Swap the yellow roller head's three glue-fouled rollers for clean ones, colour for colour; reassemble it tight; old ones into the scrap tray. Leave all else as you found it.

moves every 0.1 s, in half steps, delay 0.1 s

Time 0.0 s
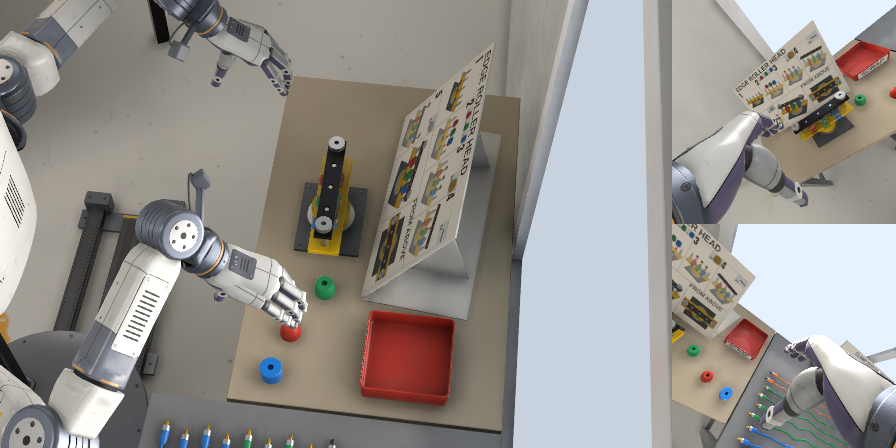C557 R464857450500600500599500487096t515488623i521606624m504606625r487607622l472604602e400843388 L455868561500600500401500513096t515512623i521394624m504394625r487393622l472396602e396862626

hold
B500505500
B500518500
B500534500
B500547500
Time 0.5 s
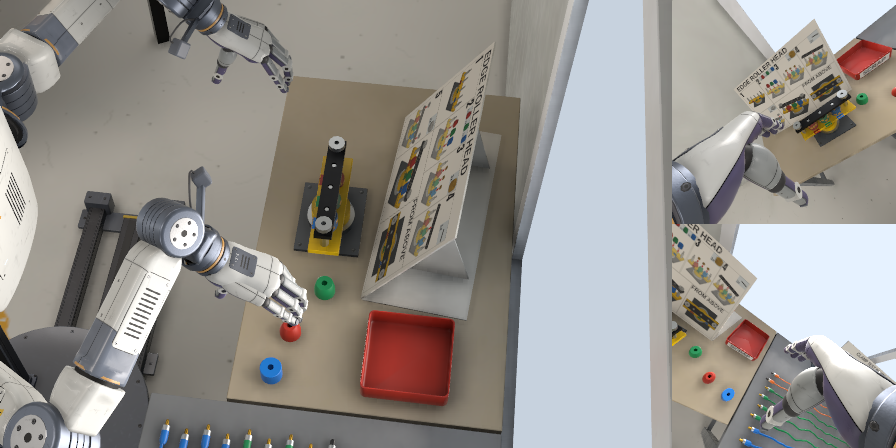C557 R465858455500600501599500487096t515488623i521606624m504606625r487607622l472604602e400843395 L456867566500600501401500513096t515512623i521394624m504394625r488393622l472396602e397862633

B500552499
B500548499
B500537500
B500520500
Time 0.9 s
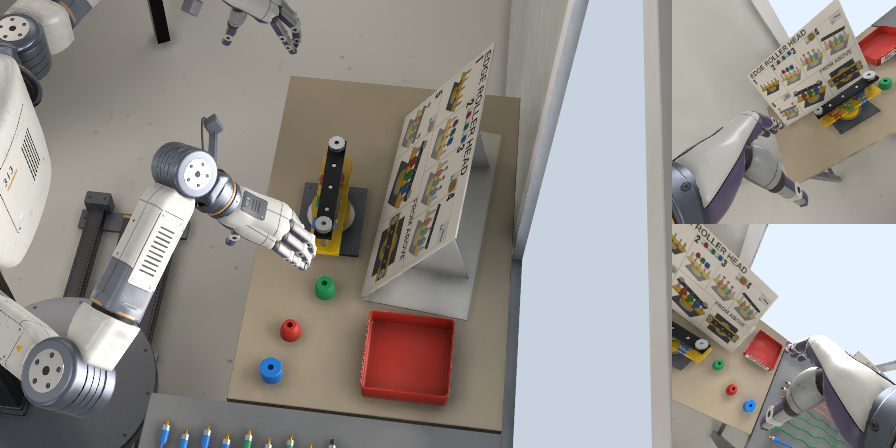C557 R467857477500600499599500487096t515488623i521606624m504606625r487607622l472604602e402843411 L459868587500600499401500513096t515512623i521394624m504394625r487393622l472396602e399862649

hold
hold
hold
hold
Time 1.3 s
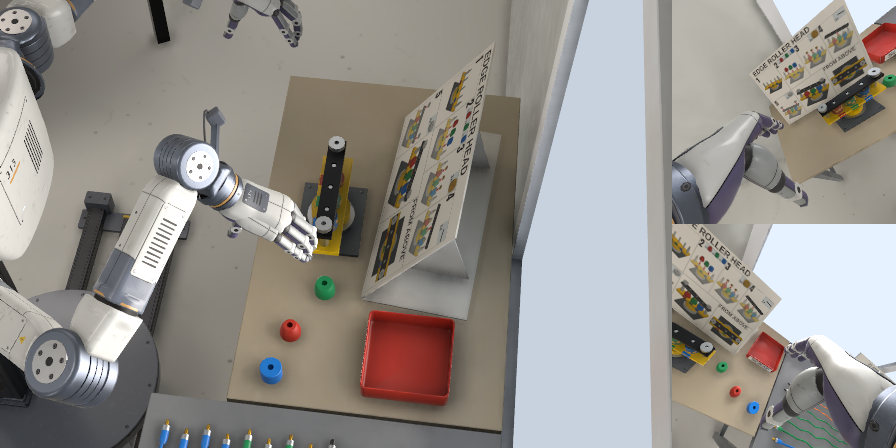C557 R468857477500600500599500487096t515488623i521606624m504606625r487607622l472604602e403842416 L459868588500600500401500513096t515512623i521394624m504394625r487393622l472396602e399862654

hold
hold
hold
hold
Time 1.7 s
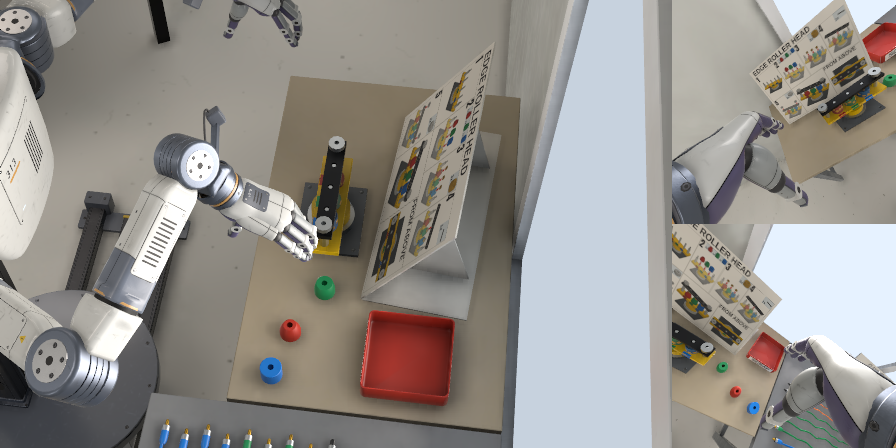C557 R468857478500600500599500487096t515488623i521606624m504606625r487607622l472604602e403843416 L459868588500600500401500513096t515512623i521394624m504394625r487393622l472396602e399862654

hold
Li499500500m500508500r500503501
Li497500500m500530494r500525500l501510505
Li495500500m501553474r501555484l504540505
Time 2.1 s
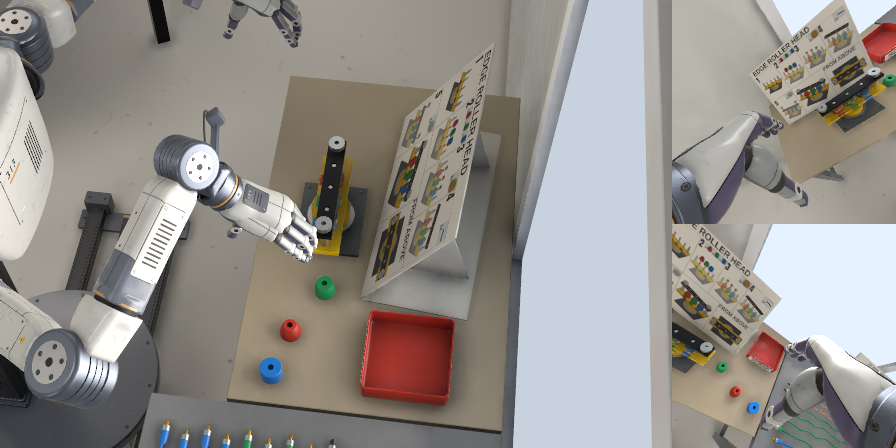C557 R468857478500600500599500487096t515488623i521606624m504606625r487607622l472604602e403843416 L459868588500600500401500513096t515512623i520394624m504400625r488396622l472396602e399862654

Li495500500m502550454r502558458l507562483
Lm502528458r502536447l506550456
Lm501508476l503522457
Ll500502475
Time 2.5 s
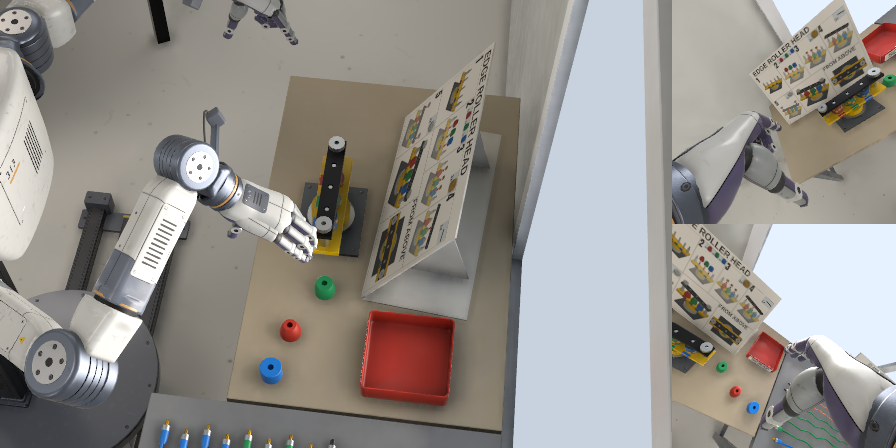C557 R468857478500600500599500487096t515488623i521606624m504606625r487607622l472604602e403843416 L459868588500600500401500513072t515512623i515395624m506456576r490460570l479462569e399862654

Lr500500496l500500494
Ll501500498
Ll501500498
Ri501500500r500489501l500498501
Ri502500500m501500500r500458494l502476507
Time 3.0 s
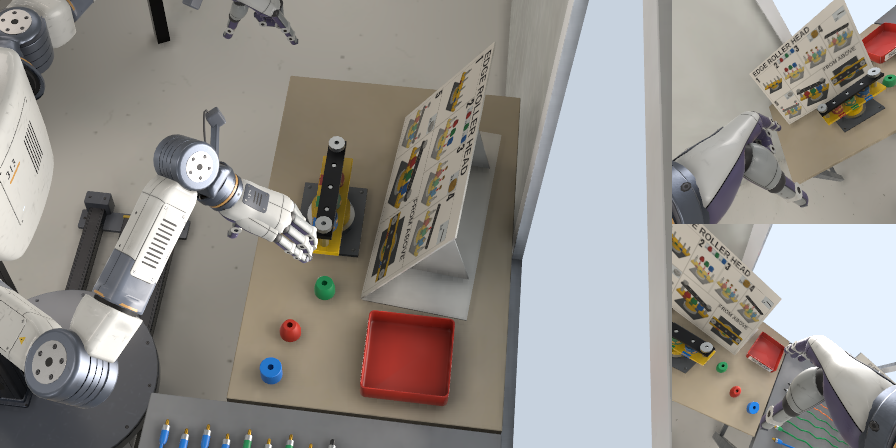C557 R468857478500600500599500487096t515488623i521606624m504606625r488604622l472604603e403843416 L459868588500600500401500513072t515512623i515395624m506456575r490460566l479461560e399862654

Ri502500500m502500500r502437467l506446496
Rm502500500r503451448l507440468
Rl505463455
Rl501490466
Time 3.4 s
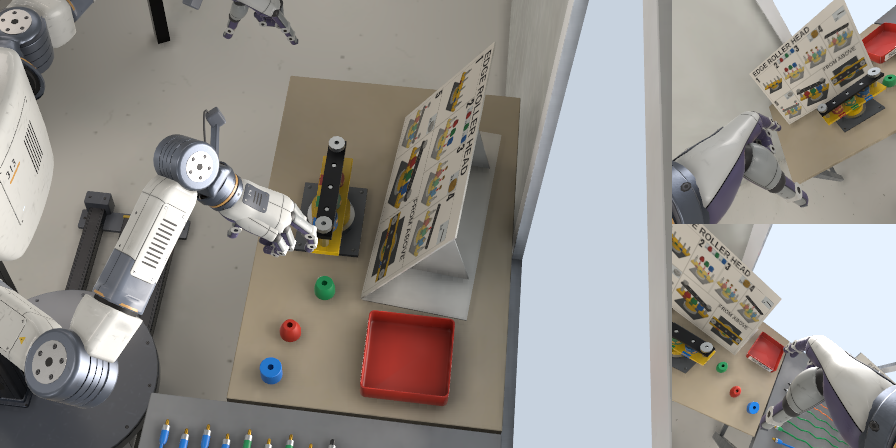C557 R468857478500600500599500487096t515488623i523606624m506606625r490540574l479538576e403843416 L459868588500600500401500513072t515512623i515395624m506456575r490460566l479461560e399862654

Rl500500486
Rr500500495l500501494
hold
R503506505500498500500t500511501i500485501m500488500 L506504495500502500500t500489502i500517502
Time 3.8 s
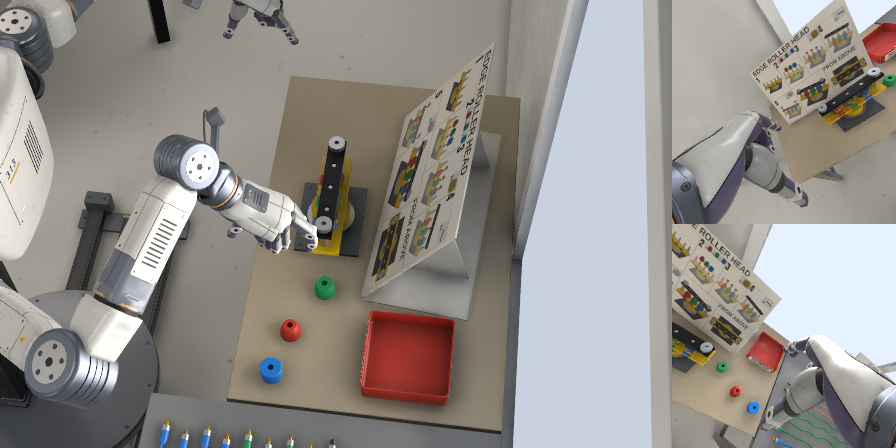C557 R468857478500600500599500487096t515488623i523606624m506606625r490540567l479539560e403843416 L459868588500600500401500513072t515512623i515395624m506456575r490460566l479461560e399862654

R508516515500494500500t500512501 L513512489500506500500
R514534529500486500500t500514501i501488500m500488500 L525526478500514500500t500486501i500514501
R523550544500480500500t500512500i501489500m500488500 L538538469500520500500t500490500i500510500
R529566558500474500500t500512500i500488500m500488500 L550548458500526500500t500491500i500510500
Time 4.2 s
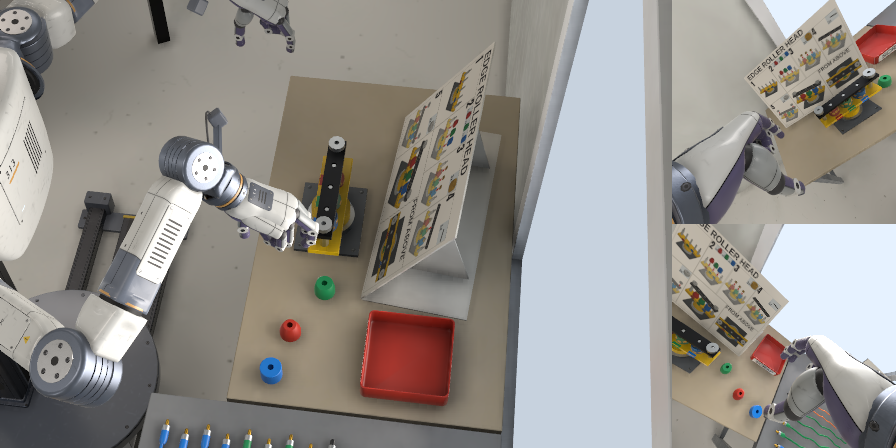C557 R470863483500600500600500495070t515504625i524588625m506591625r490540566l479539560e405846418 L464872584500600500402500521047t515497625i515414626m506456575r490460566l479461560e402864652

R535574566500470500500t500512500i500489500m500488500 L560556451500530500500t500491500i500510500
R536580571500468500500t500509500i500495500m500495500 L564562446500532500500t500491500i500504500
R536580571500468500500t500503500i500497500m500495500 L564562446500532500500t500492500i500503500
R533580572502468501500t500502500m500496500 L564562446499532498500t500499499i500507499
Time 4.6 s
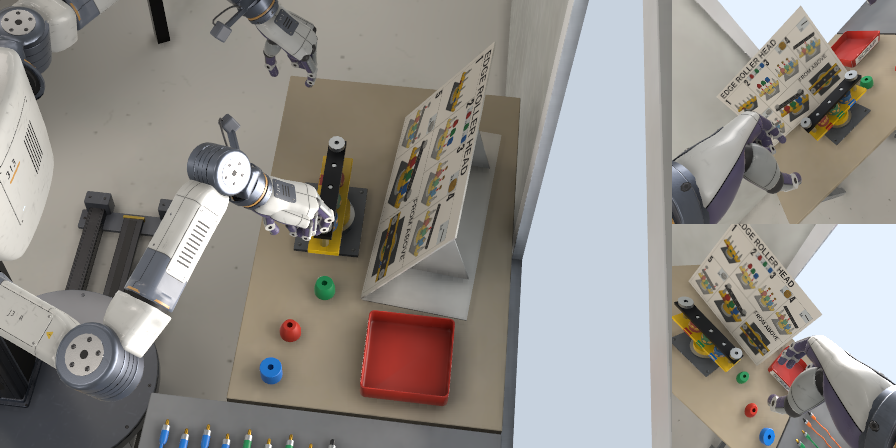C557 R477879497499600499599501517048t515516625i524577626m506580625r490540566l479539560e412853424 L476884574499600500409499542032t515486625i515422626m506456575r490460566l479461560e410869646

R535582573502468499500t500503499i500497499m500497499l500500499 L566562446499534498500t501482497i502523495m500500497r500500498l500499498
R532576568501470498500t501515498i499492499m500492498r500500498l500500498 L561558449499530498500t500496499i500505499m500500499r501500500l500499499
R530570561501472498500t500504500i500498500m500497500r500500499l501500500 L553552453500528500500t500501500i500492501m500500501r500500501
R524554547501478498500t500497501i500503501m500501501r500500501 L542540464501522498500t499507501i499486502r500500501l500500501
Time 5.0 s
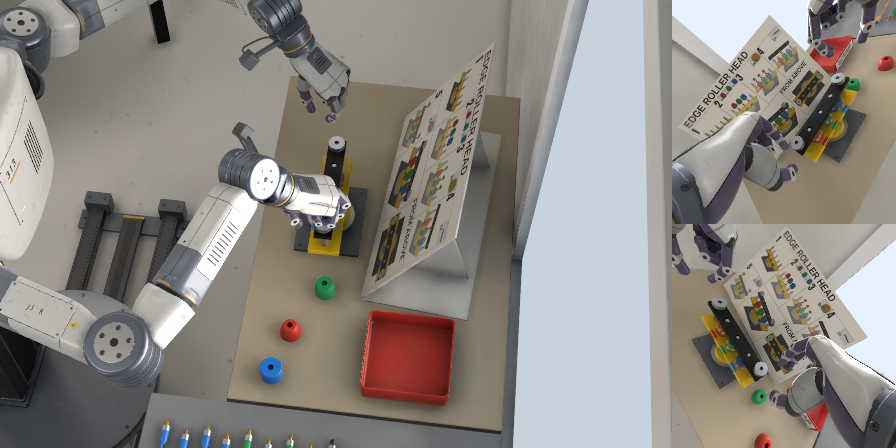C557 R483893510499600499593501536034t516524623i523572625m506573624r490540565l478539559e416860431 L487895564499600500419500559017t516477624i516435624m506456573r490460565l479461559e417874639

R517538534501484498500r500500501l500500501 L530526475499516498500
R510522522501490498500 L517514486e510502488
L506506493
L501502498500500500500
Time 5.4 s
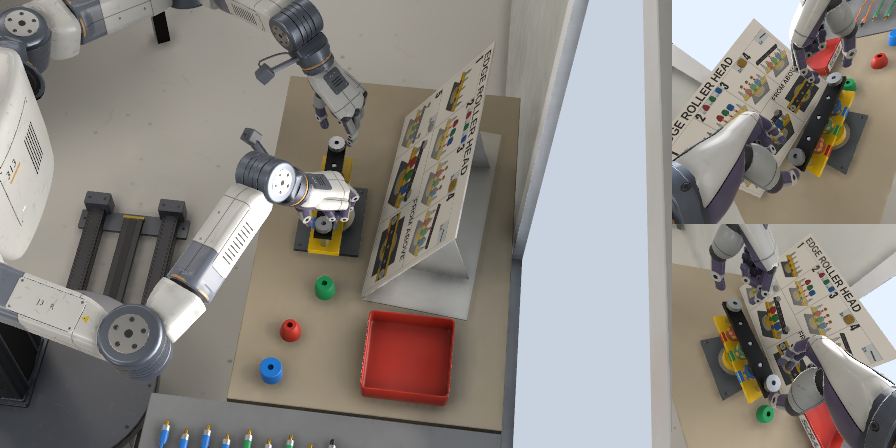C557 R487900516500600500589500545043t515518625i524576626m506576625r490540566l479539560e419865437 L492900559500600500425500566028t515483624i515424625m506456575r490460566l478461560e421877633

hold
hold
hold
hold
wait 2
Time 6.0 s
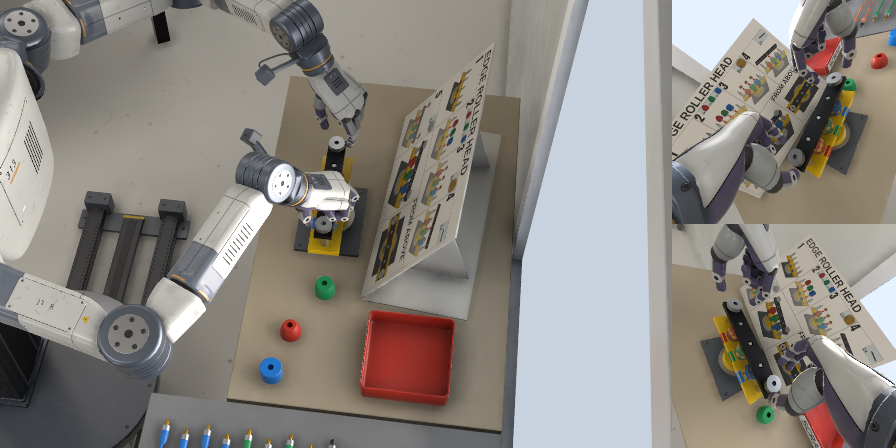C557 R487900516500600500589500545044t515518625i524576626m506576625r490540566l479539560e419865437 L492900559500600500425500566028t515483624i515424625m506456575r490460566l478461560e421877633

hold
R499506498 L500506500
R497514495 L501514498
R497522495 L501520498
R499526498 L501524498
R500524500 L500524500
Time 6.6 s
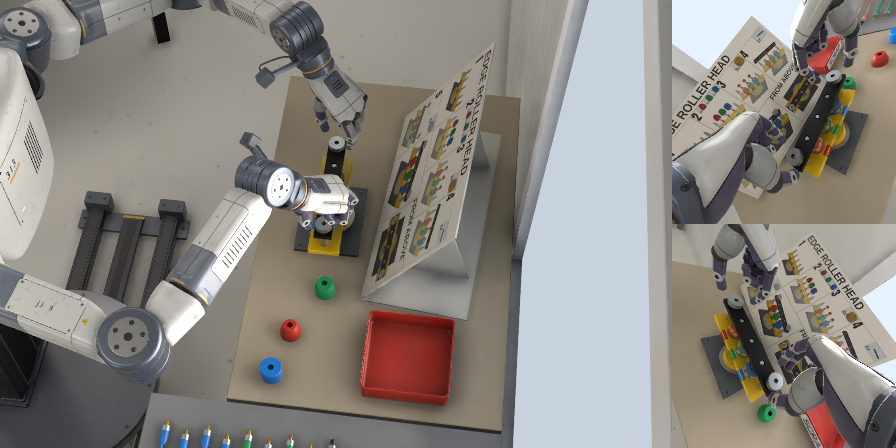C557 R486903515500600500589500545044t515518625i524576626m506576625r490540566l479539560e418867436 L492903559500600500425500566028t515483624i515423625m506456575r490460566l478461560e421878633

R504520501 L502522499
R514512508 L511512491
R526504512 L521506479
R530500505 L514500473
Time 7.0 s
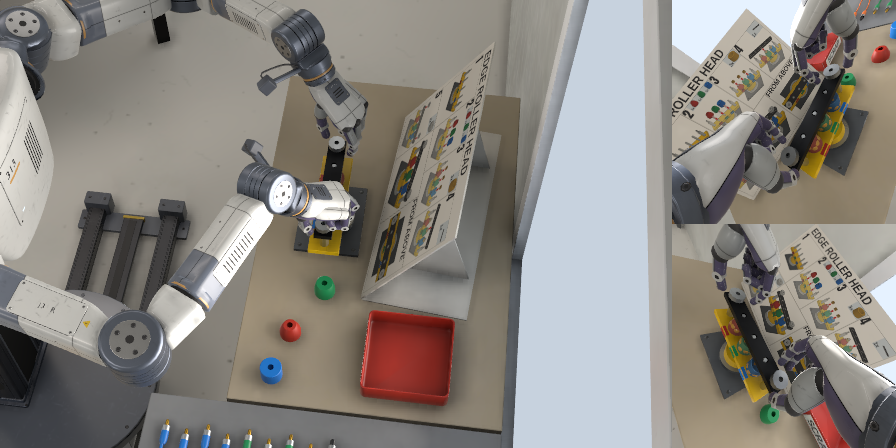C557 R487906516500600500589500545044t515518625i524576626m506576625r490540566l479539560e419868436 L493906558500600500425500566028t515483624i515423625m506456575r490460566l478461560e421879633

R528500491 L504500472
R528500489t498506499 L503500470t502493500
R533502495t497509499 L511502470t502491500
R531502509t498512499 L522502475t503488499
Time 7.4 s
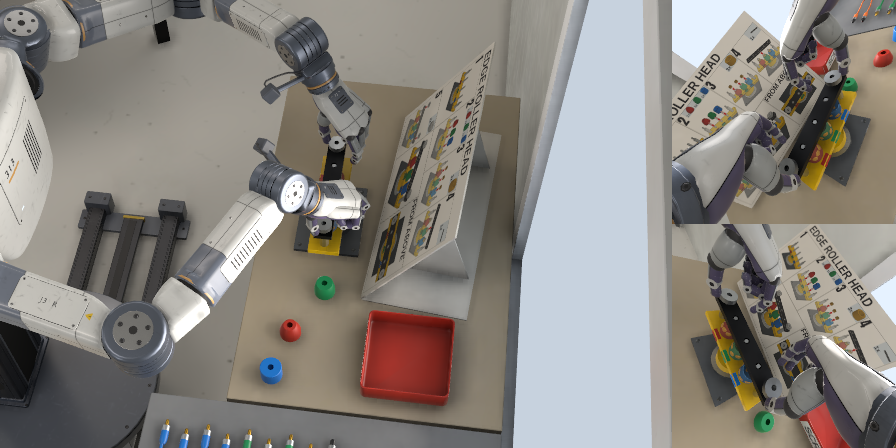C557 R493906515500600499589500545053t515509625i524576626m506576625r490540566l479539560e420868440 L494906553500600500425500566037t515492625i515423625m506456575r490460566l478461560e425880628

R525500520t500513499 L529502486t500485499
R514500529t503512499 L533500501t497486499
R503500534t505509500 L530500513t495491499
R489500532t506506500 L520500525t494496499
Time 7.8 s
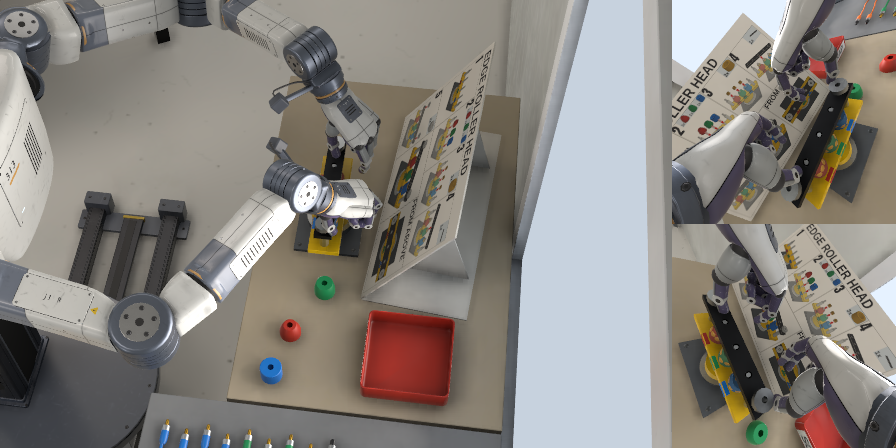C557 R497907518500600500589500545041t510521623i524576626m506576625r490540566l479539560e422868445 L500906550500600500425500566022t518477624i515423625m506456575r490460566l478461560e427879624

R478500527t507501501 L511500526t497502500
R471500514t507497501 L500500527t497505500
R470500502t506493501 L489498524t500507501
R472502488t503491501 L480500519t500508501
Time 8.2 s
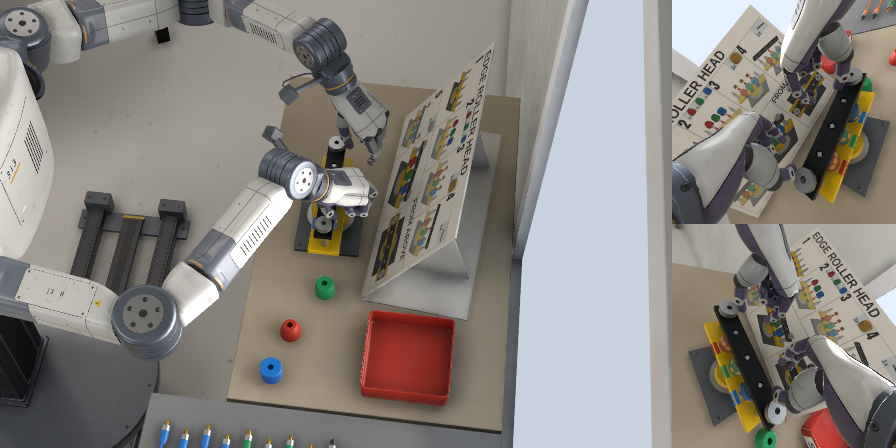C557 R493906522500600500589500545035t518526624i524576626m506576625r490540566l479539560e422868445 L502906555500600500425500566020t514475623i515423625m506456575r490460566l478461560e426879626

R478502481t499491501 L474500511t501510501
R487502473t496489501 L468502501t503511501
R497502468t494489501 L470500489t504510501e489496516
R509500467t493491500 L478500477t506506501
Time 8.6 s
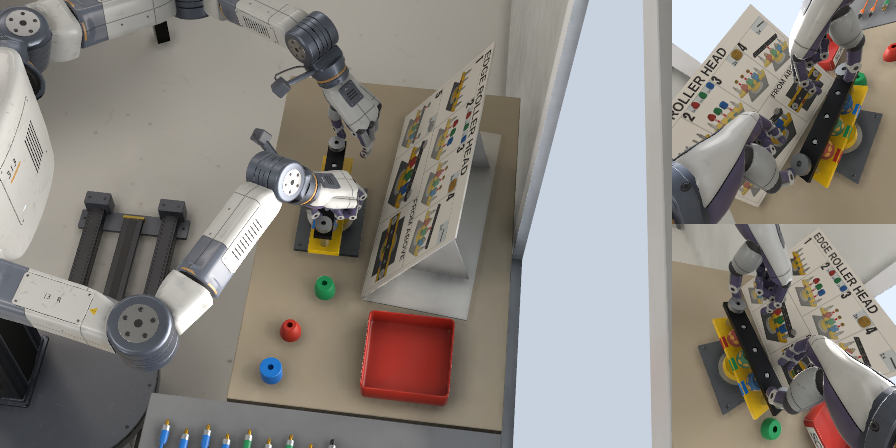C557 R490906520500600500589500545042t522519624i524576626m506576625r490540566l478539560e420868440 L497907558500600500425500566029t511484624i515423625m506456575r490460566l478461560e423879630

R521500471t490495500 L486498469t507502501
R528502481t490501500 L499500466t505498501
R533502495t492505500 L510500472t504494500
R528500510t495508499 L521502479t502491500
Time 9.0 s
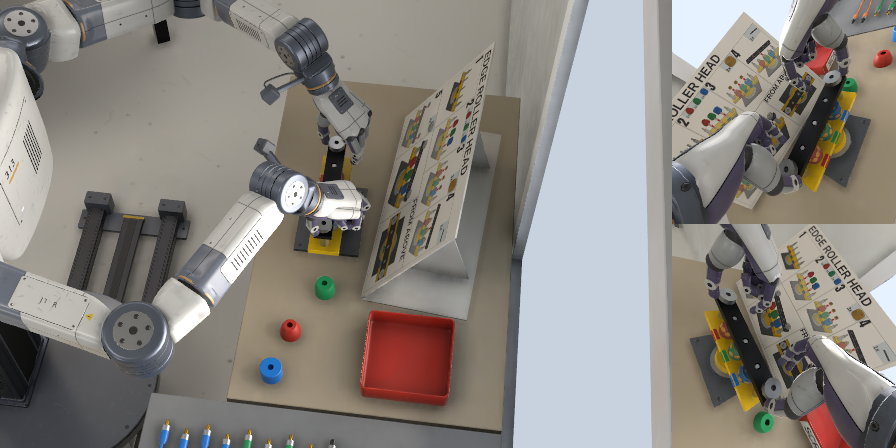C557 R493906515500600500589500545052t513509625i524576626m506576625r490540566l479539560e420868440 L495906552500600500425500567037t518491625i515423625m506456575r490460566l478461560e425879627

R521500521t499507499 L526502489t499491500
R511500526t502507500 L529500500t496490500
R502500530t504505500 L530500511t494490499
R492500529t507505501 L524500524t491493499
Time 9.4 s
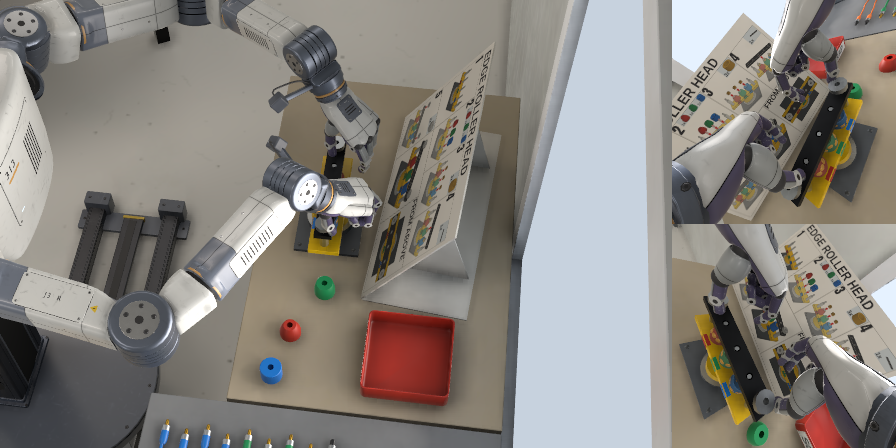C557 R497906517500600500589500545046t507515623i524576626m506576625r490540566l479539560e422868444 L499906550500600500425500566030t523485625i515423625m506456575r490460566l478461560e427879624

R480502527t510503501 L514502531t491498499
R469502520t512500501 L501500534t492502500
R464502508t512494501 L489500532t494505500
R469504491t509489502 L479500521t497506500
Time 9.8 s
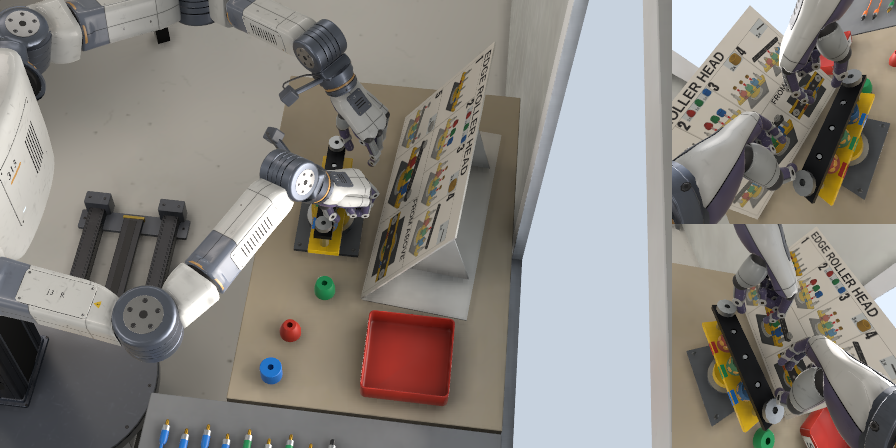C557 R494906522500600500589500546034t515528623i524576626m506576625r490540566l479539560e422867445 L502906555500600500425500566021t512476624i515423625m506456575r490460566l478461560e426879626

R477504479t504488501 L474500511t500507501
R488502469t500491501 L473500499t502506501
R498502470t497493500 L476500489t504505501
R510500472t494495500 L479500479t506504501
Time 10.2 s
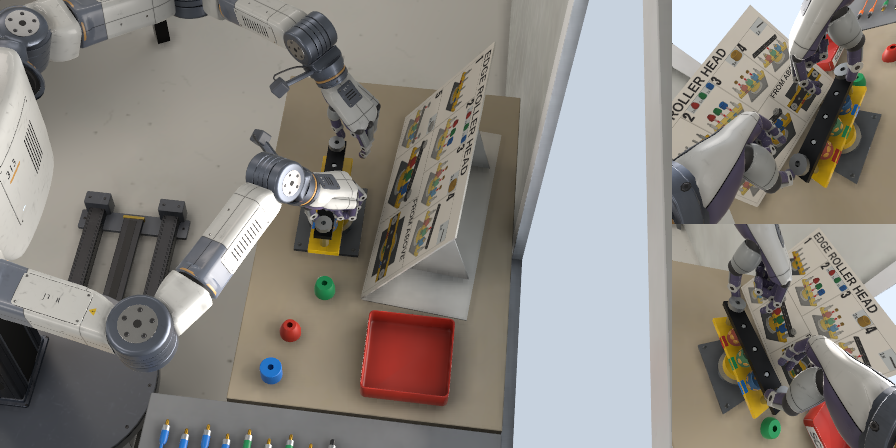C557 R490906519500600500589500545045t524516624i524576626m506576625r490540566l479539560e420867440 L497906558500600500425500566028t508483624i515423625m506456575r490460566l478461560e423879630

R519500476t492498500 L486500471t508501501
R526502481t491501500 L497500466t509498500
R532502490t490506500 L509500467t509494500
R530502505t491511500 L522500475t507491500
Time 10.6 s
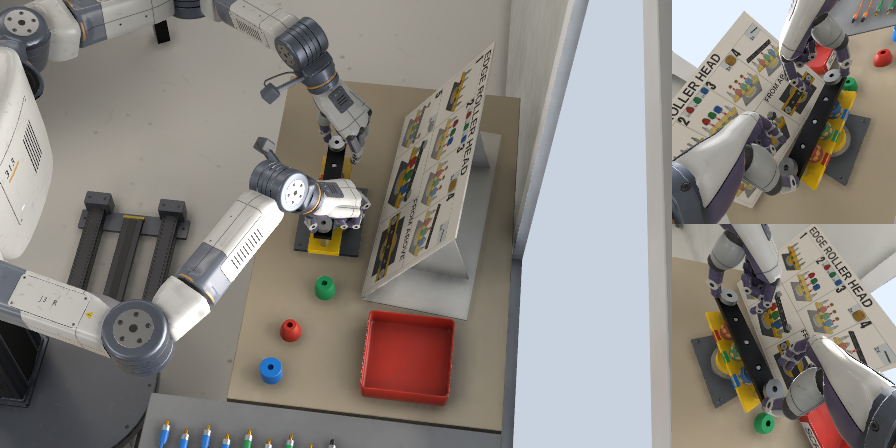C557 R493906515500600500589500545055t518506624i524576626m506576625r490540566l479539560e420868440 L494906553500600500425500566037t515492625i515423625m506456575r490460566l478461560e425880628

R525500520t495513500 L529502486t503489499
R514500529t499512499 L533502501t499489499
R503500532t503510499 L530500511t496491499
R489500530t506508500 L523500521t493494500
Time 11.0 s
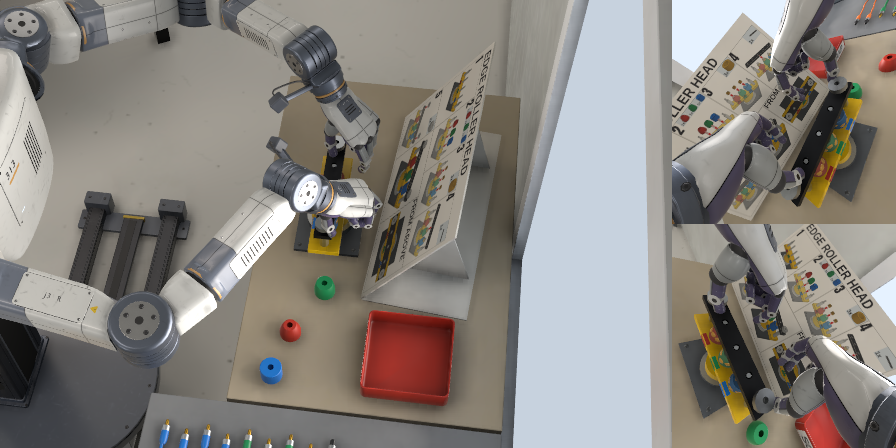C557 R497907518500600500589500545044t507517624i524576626m506576625r490540566l479539560e422867445 L499906550499600500425500566026t523481624i515423625m506456575r490460566l478461560e427879624

R480500527t509504500 L514500529t491498500
R472500519t510499501 L503502532t491502500
R468502510t510493502 L493502531t492506501e488496521
R471504494t508488503 L481502524t495509501e484494527
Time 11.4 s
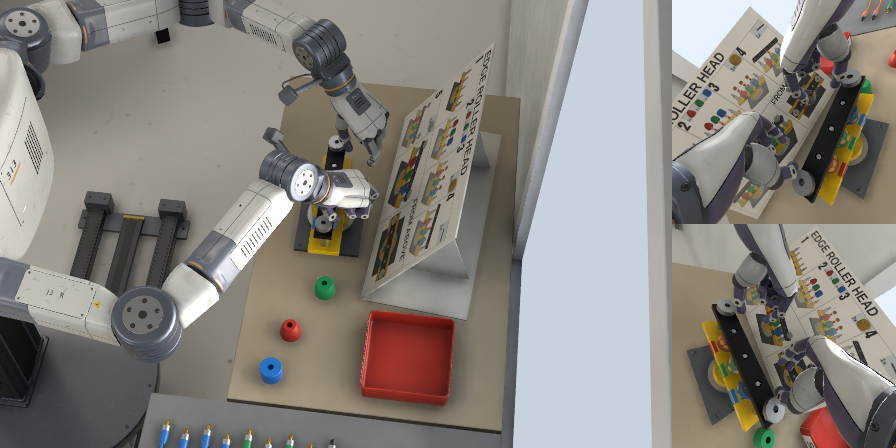C557 R495906522501600500589500546031t512530622i524576626m506576625r490540566l479539560e422867445 L502906554500600500425500566018t517473623i515423625m506456575r490460566l478461560e426879625

R475504480t504486502 L473502513t498511501
R486502471t500486501 L471502500t501511501
R497502468t496487501 L474500490t503510501
R511502470t494491501 L479500479t506507501
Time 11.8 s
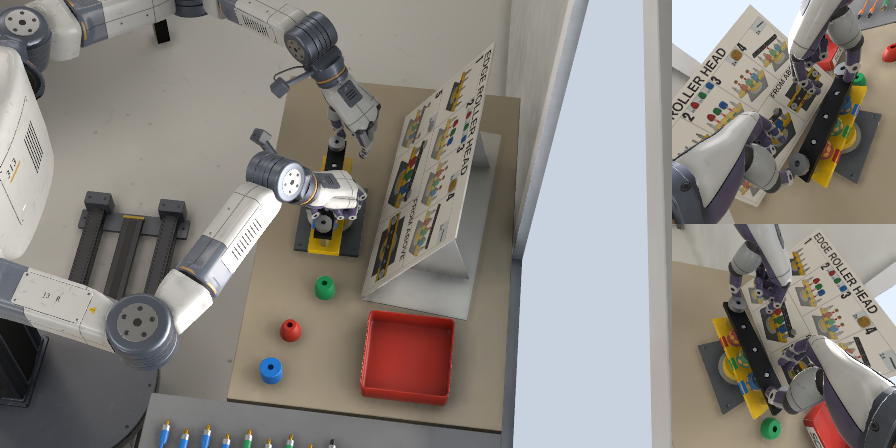C557 R490906519500600500589500545043t523518624i524576626m506576625r490540566l479539560e420867440 L497907558500600500425500566028t508483624i515423625m506456575r490460566l478461560e423879630

R520502475t491495500 L487500471t508503501
R528502483t491500500 L499500468t508499501
R531502492t491505499 L509500469t508495501
R529500506t493509499 L521500477t506491500
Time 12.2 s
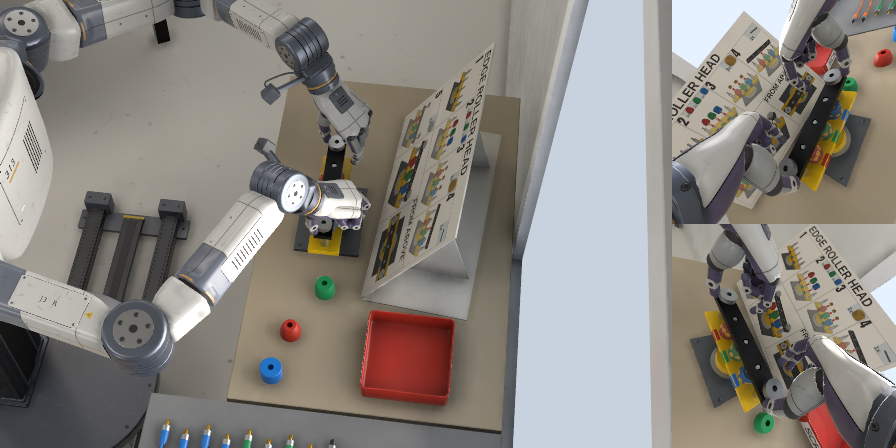C557 R493906515500600500589500545055t516506625i524576626m506576625r490540566l479539560e420867440 L495906553500600500425500566039t514493625i515423625m506456575r490460566l478461560e425879628

R524500519t497511499 L529500486t503488500
R513500529t501511500 L532500499t499487499
R503500532t504511500 L530500511t495488499
R491500531t507510500 L525500522t492491499
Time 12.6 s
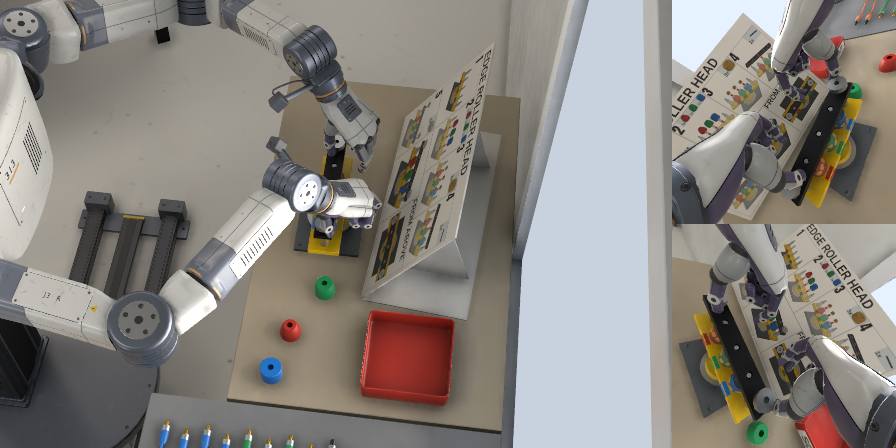C557 R497907517500600500589500545049t507513623i524576626m506576625r490540566l479539560e422867444 L498906550499600500425500566031t523485625i515423625m506456575r490460566l478461560e427879624

R481500530t510507500 L516502532t490496499
R471502523t512502501e499510498 L503502534t491501500
R466502511t512495502e497508489 L491502533t493505500
R468504495t510489503 L481500524t495509501
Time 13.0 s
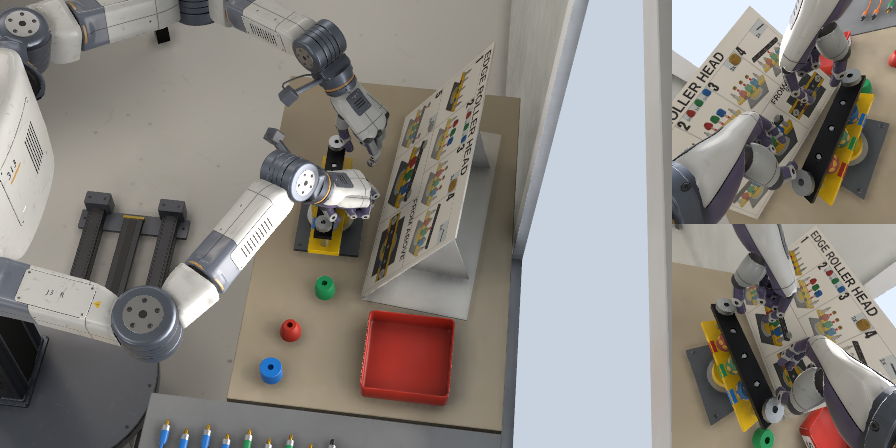C557 R495906522500600500589500546031t511530622i524576626m506576625r490540566l479539560e422867445 L502906554500600500425500566018t516472623i515423625m506456575r490460566l478461560e426879625

R475504480t505486502 L474502511t498511501
R487502471t500486502 L473500499t501511502
R496502470t496488501 L474500490t504509501
R502500478t494493500 L484500491t506505501
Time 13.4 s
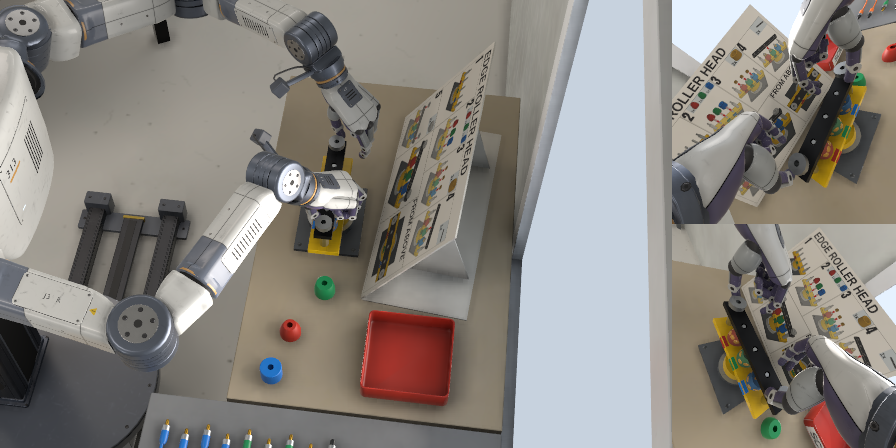C557 R490907519500600500589500545045t523516625i524576626m506576625r490540566l479539560e420868440 L497907557500600500425500566029t508484624i515423625m506456575r490460566l478461560e423879630

Rt493497500 Lt508502501
Rt492501500 L499500496t508499501
Rt494503500 Lt507496500
Rt496505499 Lt505494500
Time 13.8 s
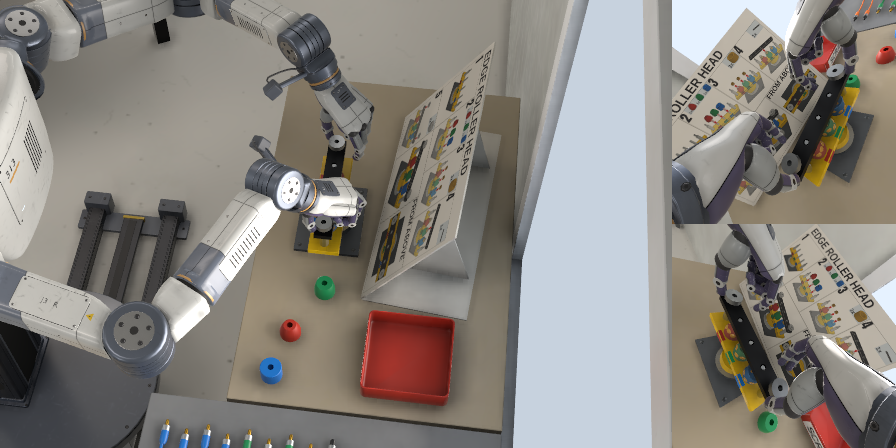C557 R490907517500600500589500545051t516511625i524576626m506576625r490540566l479539560e420868439 L495907556500600500425500566035t515490625i515423625m506456575r490460566l478461560e423879630

Rt497506499 Lt503493500
Rt497507499 Lt502492500
R508500494t498508499 L500500492t501491499
R517500486t499508499 L497500480t501491499
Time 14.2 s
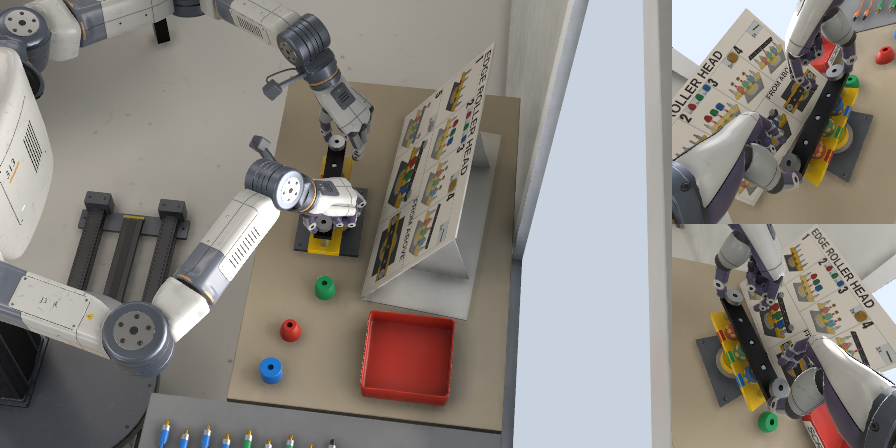C557 R490907517500600500589500545049t514512624i524576626m506576625r490540566l479539560e420868439 L495906557500600500425500566033t517488625i515423625m506456575r490460566l478461560e423879630

R527500485t499509499 L500500471t501490499
R531500492t499511499 L508500467t501489499
R531500507t500512499 L520500475t500487499
R526500518t502512500 L529500486t498487499
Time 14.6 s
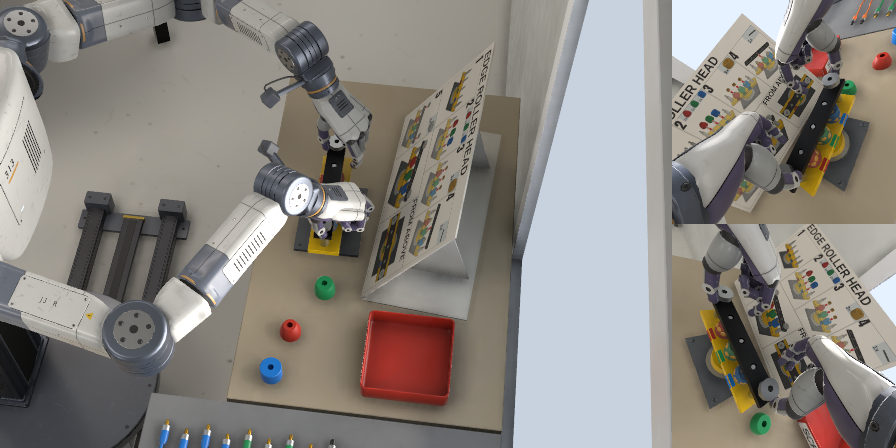C557 R494906515500600500589500545047t511515624i524576626m506576625r490540566l479539560e420868440 L495906551500600500425500567031t519485625i515423625m506456575r490460566l478461560e424880628

R516500530t504509500 L534500499
R505500533t505506500 L530500511t495495499
R492500533t506503500 L524502519t494500499
R481500528t506499500 L514500525t496503500
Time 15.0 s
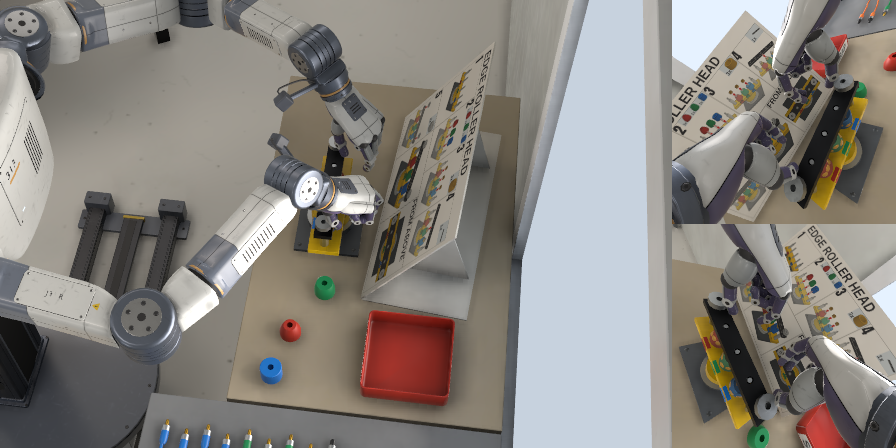C557 R497906519500600500589500545036t511525623i524576626m506576625r490540566l479539560e422867445 L501906551500600500425500566019t517473623i515423625m506456575r490460566l478461560e427879624

R474500519t506495501 L504500528t496506501
R469502508t506491502 L494500529t498507501
R469504493t504489502 L483500522t499509501
R474504482499500502500t501487502 L473500513t500510501
